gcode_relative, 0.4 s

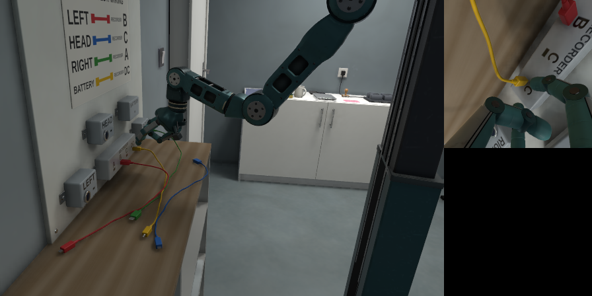R 639 -18 84, 68 18 -71, 68 20 70, 41, tips 0 30 106, 24 14 152, -24 14 152. Base. Camera 128 901 455, 25 -91 -35, -96 -28 6

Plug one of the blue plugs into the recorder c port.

G91 G1 X-60.5 Y-30.3 Z14.8 A1.1 B-4.4 C-14.2 S39.8
